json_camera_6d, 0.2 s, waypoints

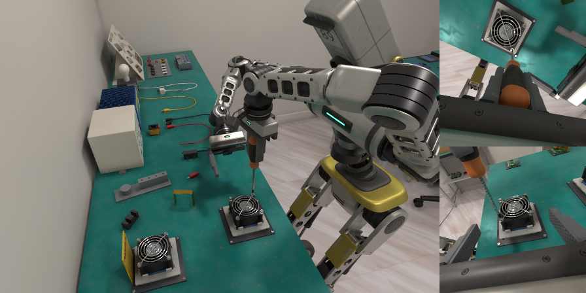R 49 69 863, 24 83 -50, -97 18 -18, 110. L 96 20 761, 3 81 59, -47 -51 72, 29. Base. Camera 694, -3 -80 -59
{"right": {"position": [0.049, 0.069, 0.863], "rotation": [0.059, -0.531, -0.845, -0.968, 0.177, -0.179], "gripper": 0.110}, "left": {"position": [0.096, 0.020, 0.761], "rotation": [-0.882, 0.297, -0.366, -0.470, -0.509, 0.721], "gripper": 0.029}, "base": [0.000, 0.000, 0.000]}

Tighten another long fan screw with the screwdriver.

{"right": {"position": [0.049, 0.069, 0.864], "rotation": [0.057, -0.537, -0.842, -0.968, 0.177, -0.179], "gripper": 0.110}, "left": {"position": [0.095, 0.020, 0.761], "rotation": [-0.565, 0.499, -0.657, -0.824, -0.311, 0.473], "gripper": 0.000}, "base": [0.000, 0.000, 0.000]}
